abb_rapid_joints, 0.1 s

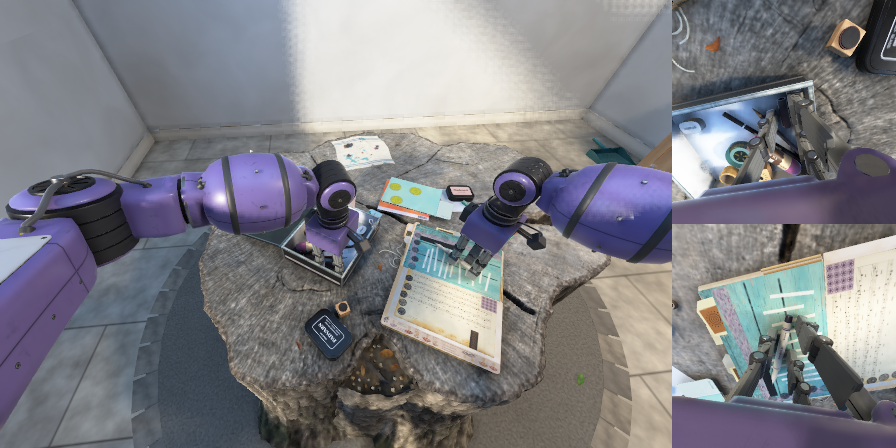R joints 58 82 -31 104 76 -79 0, 559 -360 586, 0 0 -100, -58 82 0, 22. L joints 106 41 -77 92 73 -81 130, 594 -36 577, 0 0 -100, -81 59 0, 20. Torso joints 204. Head -6 49. Camera 244 -8 1122, 66 -7 -75, -10 -99 0
T_ROB_R: MoveAbsJ [58.1,82.2,-31.4,103.8,76.0,-78.9,-0.2], vmax, fine, tool0;
T_ROB_R: g_MoveTo 21.8;
T_ROB_L: MoveAbsJ [106.2,41.5,-77.1,92.4,73.0,-81.0,130.1], vmax, fine, tool0;
T_ROB_L: g_MoveTo 20.1;
Set_torso [204.1];
Set_head [-5.8,48.7];

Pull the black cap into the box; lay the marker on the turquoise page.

T_ROB_R: MoveAbsJ [58.2,82.3,-31.4,103.8,76.1,-79.1,-0.1], vmax, fine, tool0;
T_ROB_L: MoveAbsJ [106.3,41.6,-77.0,92.5,73.1,-81.2,130.1], vmax, fine, tool0;
Set_head [-5.8,48.8];
